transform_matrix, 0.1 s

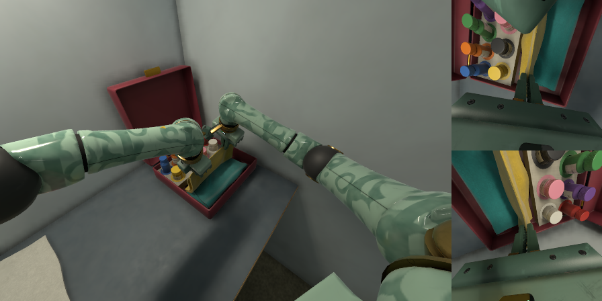R 630 -262 121, 30 -3 -95, 86 44 26, 4. L 552 -116 122, 33 -11 -94, -87 -43 -25, 4. Camera 150 -37 564, 68 -32 -66, -43 -90 0
right matrix: -0.407 0.862 0.301 0.630 0.899 0.436 -0.032 -0.262 -0.159 0.257 -0.953 0.121; gripper: 0.004
left matrix: 0.379 -0.866 0.328 0.552 -0.894 -0.433 -0.111 -0.116 0.238 -0.251 -0.938 0.122; gripper: 0.004

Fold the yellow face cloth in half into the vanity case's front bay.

right matrix: -0.406 0.862 0.303 0.620 0.900 0.436 -0.033 -0.267 -0.160 0.259 -0.952 0.109; gripper: 0.001
left matrix: 0.379 -0.865 0.328 0.542 -0.894 -0.434 -0.109 -0.121 0.237 -0.252 -0.938 0.110; gripper: 0.001
